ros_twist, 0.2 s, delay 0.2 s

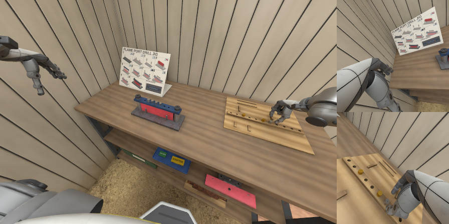R 677 -442 63, -1 0 -100, 100 8 -1, 19, tips 15 26 134, 16 75 135, 7 47 80, -11 44 71. L 415 561 284, 0 0 -100, -94 -35 0, 104, tips 9 10 133, 25 -112 135, 6 -113 135, -11 -113 131. Base. Camera 134 20 511, 70 17 -69, 24 -97 0

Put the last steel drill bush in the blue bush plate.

right_twist: {linear: {x: -0.001, y: -0.001, z: -0.036}, angular: {x: -0.02, y: -0.02, z: 0.00}}
right_gripper: {position: 0.010}
right_thumb: {thumb_x: 0.002, thumb_y: 0.012, thumb_z: 0.000}
right_index: {index_x: 0.001, index_y: -0.016, index_z: 0.000}
right_middle: {middle_x: 0.000, middle_y: 0.000, middle_z: 0.000}
right_ring: {ring_x: 0.000, ring_y: 0.000, ring_z: 0.000}
left_twist: {linear: {x: 0.000, y: 0.000, z: 0.000}, angular: {x: 0.00, y: 0.00, z: 0.00}}
left_gripper: {position: 0.104}
left_thumb: {thumb_x: 0.000, thumb_y: 0.000, thumb_z: 0.000}
left_index: {index_x: 0.000, index_y: 0.000, index_z: 0.000}
left_middle: {middle_x: 0.000, middle_y: 0.000, middle_z: 0.000}
left_ring: {ring_x: 0.000, ring_y: 0.000, ring_z: 0.000}
cmd_vel: {linear: {x: 0.000, y: 0.000}, angular: {z: 0.00}}
